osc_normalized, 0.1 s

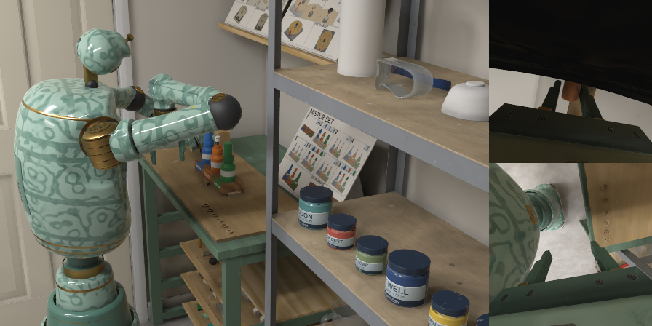R 267 -71 234, 1 -2 -100, 100 2 1, 74. L 618 605 44, 60 75 -28, -78 62 0, 36. Base. Camera -136 -1805 873, 33 88 -35, 94 -35 0

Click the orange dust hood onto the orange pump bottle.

[0.000, 0.000, 0.000, 0.000, 0.000, 0.000, -0.35, -0.003, 0.002, 0.002, 0.000, 0.000, 0.000, 0.58, 0.000, 0.000, 0.000]
